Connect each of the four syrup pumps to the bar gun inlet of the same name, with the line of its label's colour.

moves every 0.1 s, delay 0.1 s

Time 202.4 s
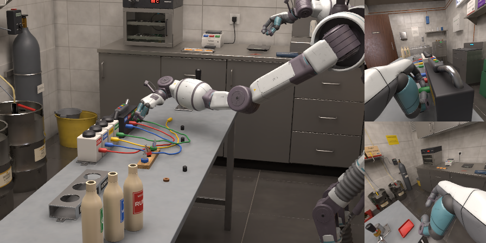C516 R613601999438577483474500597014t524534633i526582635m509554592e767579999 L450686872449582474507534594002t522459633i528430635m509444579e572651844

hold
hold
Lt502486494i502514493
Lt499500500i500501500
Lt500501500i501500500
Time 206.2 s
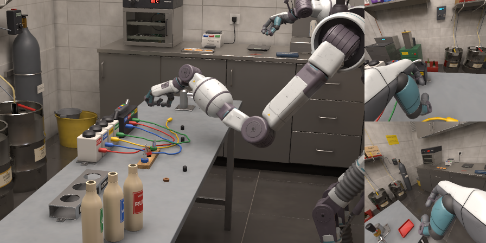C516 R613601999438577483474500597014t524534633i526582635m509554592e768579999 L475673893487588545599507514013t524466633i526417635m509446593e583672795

L509512510504519497500
L510514510503519497500
L510516511503518496500e495494488
L509517511504518496500
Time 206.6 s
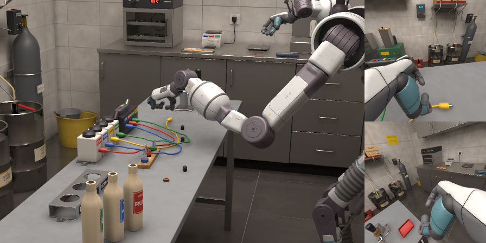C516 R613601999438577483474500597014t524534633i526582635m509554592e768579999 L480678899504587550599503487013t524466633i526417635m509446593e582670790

L507517509504517496500
L506515507503514497500
L503510504502510498500
hold
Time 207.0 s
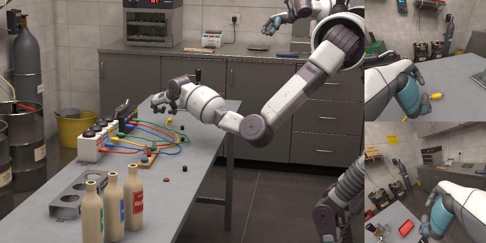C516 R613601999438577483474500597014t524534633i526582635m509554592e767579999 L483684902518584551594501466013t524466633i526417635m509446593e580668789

hold
L500500500
hold
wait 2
L503507509t500505500i499496500
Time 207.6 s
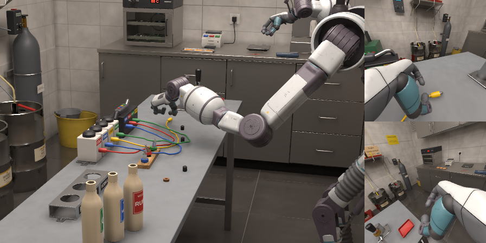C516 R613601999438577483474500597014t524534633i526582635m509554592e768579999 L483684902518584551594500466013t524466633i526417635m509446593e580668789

L507513517500501500500
L509517520
L507515517
L505515512
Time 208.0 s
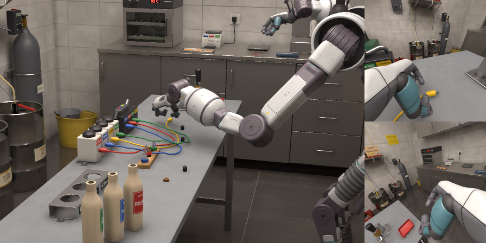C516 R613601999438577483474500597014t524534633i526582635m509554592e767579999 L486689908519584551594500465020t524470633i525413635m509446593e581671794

L503513507
L502513504
L501513503
L501509501
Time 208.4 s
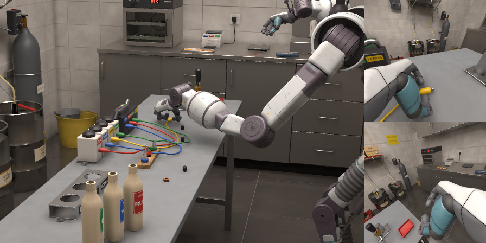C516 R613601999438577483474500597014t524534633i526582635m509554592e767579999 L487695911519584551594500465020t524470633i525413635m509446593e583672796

hold
Lt500500501
hold
hold
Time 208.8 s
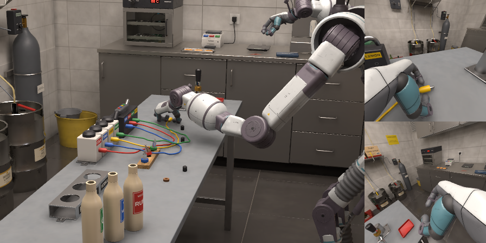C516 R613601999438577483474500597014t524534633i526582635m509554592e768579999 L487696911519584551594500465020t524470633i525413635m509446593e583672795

hold
hold
L500501501501500500500t500497500i501503500
L500501501502500499500t500496500i501504500
Lt500496500i501504500
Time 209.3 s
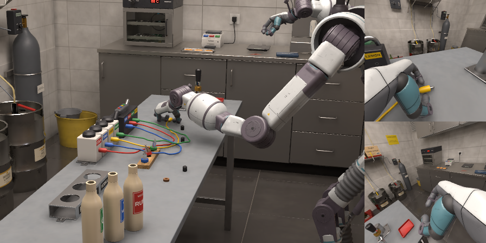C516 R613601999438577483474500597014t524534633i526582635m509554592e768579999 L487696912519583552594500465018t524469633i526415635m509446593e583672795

Li500504500
Lt499498500i500504500
Lt499498500i500504500
Lt499497500i500504500
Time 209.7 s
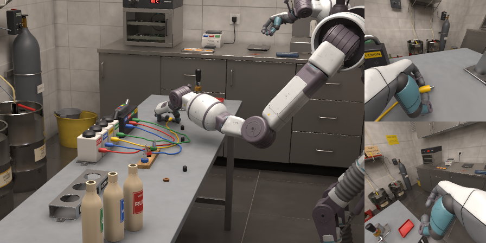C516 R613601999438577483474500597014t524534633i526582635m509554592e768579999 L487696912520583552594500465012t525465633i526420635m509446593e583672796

Li500504500
Lt500497500i501504500
Lt500497500i501504500
Lt500497500i501504500
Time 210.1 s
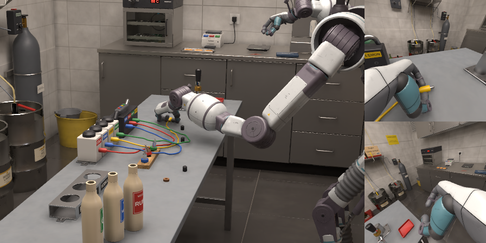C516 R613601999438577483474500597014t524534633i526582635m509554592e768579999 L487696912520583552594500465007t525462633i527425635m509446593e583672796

Lt500497500i500501500
Lt500497499i500503499
Lt501488495i502511495m500500497
L500497500t502481491i504519490m500501496
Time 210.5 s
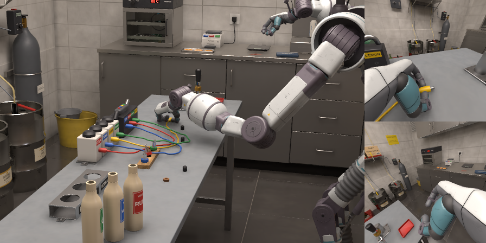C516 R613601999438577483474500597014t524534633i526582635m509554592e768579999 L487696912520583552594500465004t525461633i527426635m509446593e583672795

L500491500t501483492i503516491
L499483500t501488495i502512495m500500496
L500479500t501491496i502509496m500500496
L500476500m500500496
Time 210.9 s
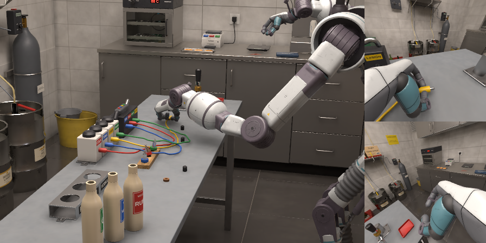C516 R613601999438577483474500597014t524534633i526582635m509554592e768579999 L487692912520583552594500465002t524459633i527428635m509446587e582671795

L500477500m500500496
L499485500
L500495500m500500496
hold
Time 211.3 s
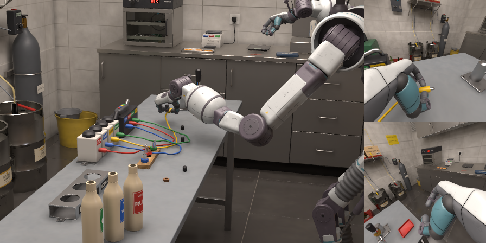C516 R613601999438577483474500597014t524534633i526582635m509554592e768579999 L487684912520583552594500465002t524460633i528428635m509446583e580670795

hold
L496497499500495501500m500499498
L492495497499489502500
L490494497498484503500t502489496m500498499
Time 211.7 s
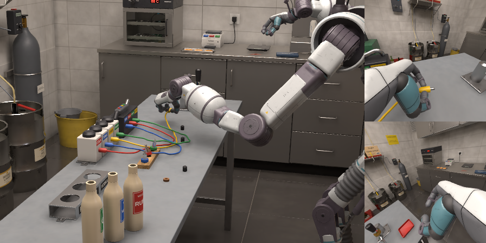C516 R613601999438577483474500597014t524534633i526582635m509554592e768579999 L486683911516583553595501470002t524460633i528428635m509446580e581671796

L489493496498482504500m500499499
L488492496498481504500t502487495i502512494
L488492496497481504500t502485493i502514492
L488493496497480504500t503483492i503516491
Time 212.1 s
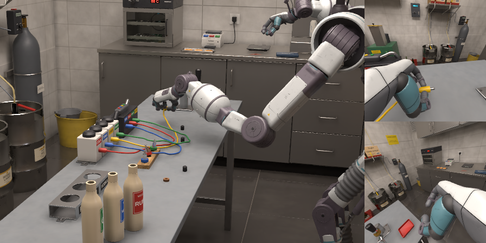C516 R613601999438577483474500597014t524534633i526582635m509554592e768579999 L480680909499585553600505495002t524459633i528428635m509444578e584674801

L489494497497480504500t503481491i503518490
L490494496497480504500t504479489i502519488e506503520
L490494496497481504500
L491495497497481505500
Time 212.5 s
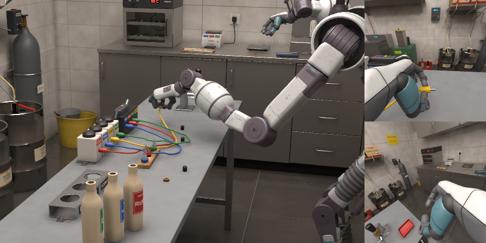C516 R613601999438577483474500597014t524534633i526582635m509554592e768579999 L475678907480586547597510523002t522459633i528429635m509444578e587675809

L492496497497480504500i504518489e503501524
L493496498497480504500e494494516
L493496497497480504500e490490513
L494497497497481504500e491490515
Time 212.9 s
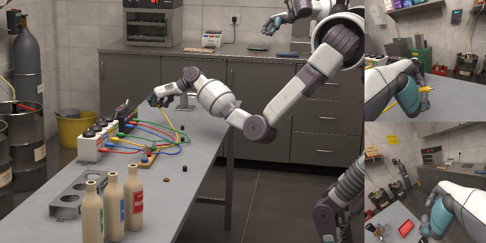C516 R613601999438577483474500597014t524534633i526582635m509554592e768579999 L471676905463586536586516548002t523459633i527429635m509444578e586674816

L496498498497481504500e487487514
L496497498497481504500e480481510
L495497497497480504500e483481514
L496499496497481503500e491486523
